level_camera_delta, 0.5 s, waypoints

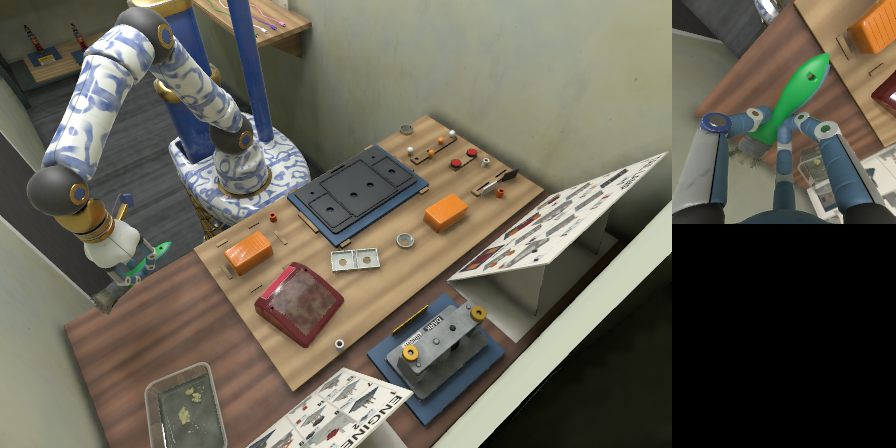R -408 665 412, 5 100 6, 84 -1 -55, 9, tips 0 -24 146, 4 5 145, -6 4 145. Base. Camera 1574, -2 79 62, 100 2 0

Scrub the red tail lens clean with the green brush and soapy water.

R559485419520559475530t500536478i464476458m536478460 B500500500
